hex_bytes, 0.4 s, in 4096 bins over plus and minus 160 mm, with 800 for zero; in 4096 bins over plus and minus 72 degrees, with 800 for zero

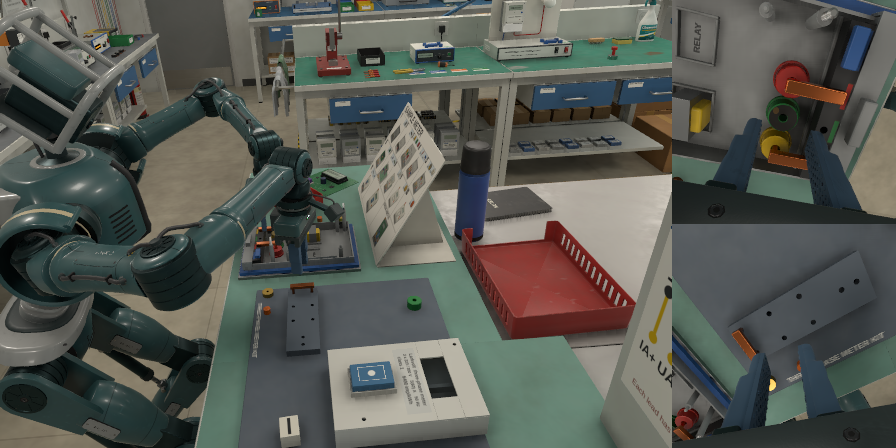R -98 569 827, -1 100 0, -24 0 -97, 25. L -183 633 1090, -1 100 -1, -100 -1 -7, 38. Base. Camera 710, -2 51 86, 100 5 0

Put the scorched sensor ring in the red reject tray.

800800800800800800C5D8007FB94D800800800A79800800800
